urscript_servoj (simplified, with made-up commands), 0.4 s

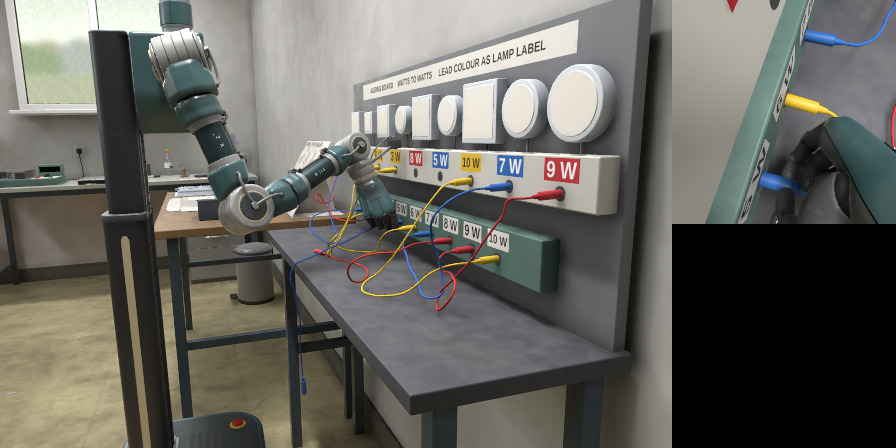R joints 17 12 -23 104 0 -98 127, 544 -105 856, 46 45 -77, 1 -87 -50, 0, tips 15 36 105, 18 57 108, 7 45 63, -10 43 56, -22 42 51. Torso joints 751. Base. Camera 124 -1269 1085, 22 96 -18, 97 -23 -3
servoj([0.2890, 0.2081, -0.3958, 1.8186, 0.0020, -1.7138, 2.2122])
rq_move(255)
set_thumb([0.015, 0.036, 0.105])
set_index([0.018, 0.057, 0.108])
set_middle([0.007, 0.045, 0.063])
set_ring([-0.010, 0.043, 0.056])
set_little([-0.022, 0.042, 0.051])
set_torso([0.751])
set_base([0.000, 0.000, 0.0000])

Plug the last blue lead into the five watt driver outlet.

servoj([0.2831, 0.2095, -0.3946, 1.8285, 0.0004, -1.7117, 2.2094])
set_thumb([0.020, 0.056, 0.092])
set_index([0.023, 0.037, 0.094])
set_little([-0.022, 0.041, 0.051])
set_base([0.000, 0.000, 0.0002])
